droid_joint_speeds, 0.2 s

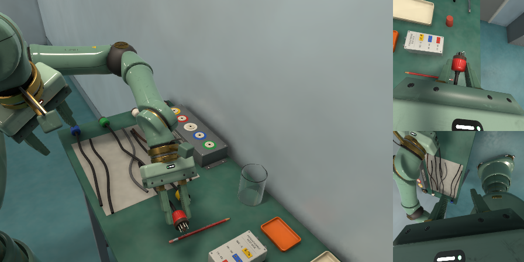R joints 123 10 -85 82 -84 98 -127, 431 78 1193, -12 39 -91, -16 -92 -37, 56. L joints 95 47 -93 94 -108 50 -4, 625 163 982, 48 -47 -74, -65 -76 6, 30. Torso joints 302. Camera 822 -233 1525, -31 75 -58, 92 40 3

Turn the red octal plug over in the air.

[-0.76, 0.26, 0.47, -0.02, 0.32, -0.76, 0.33, 0.49, 0.30, 0.32, 0.30, -0.03, 1.12, 0.86, -1.20, 1.00, 0.000]
